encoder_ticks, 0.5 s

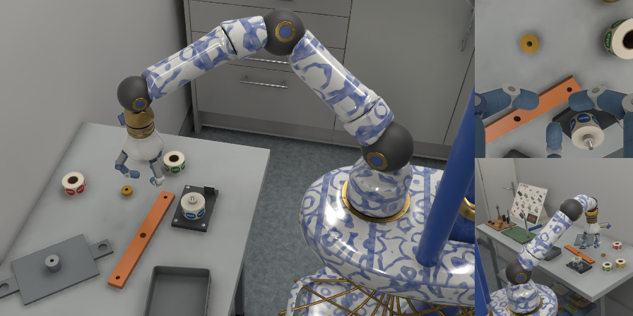R joints 22 47 53 81 -38 70 -164, 589 91 91, 1 0 -100, -95 -31 -1, 35, tips 0 -26 133, 22 13 133, -22 13 133. Torso joints 496. Base. Camera 171 975 1152, 15 -67 -73, -98 -21 -1
2297,2581,2650,2967,1613,2847,188,35,0,-26,133,22,13,133,-22,13,133,496,0,0,2048

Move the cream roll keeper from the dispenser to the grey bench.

2386,2434,2711,3250,1667,2723,268,35,0,-26,133,21,13,133,-22,13,133,496,0,0,2048
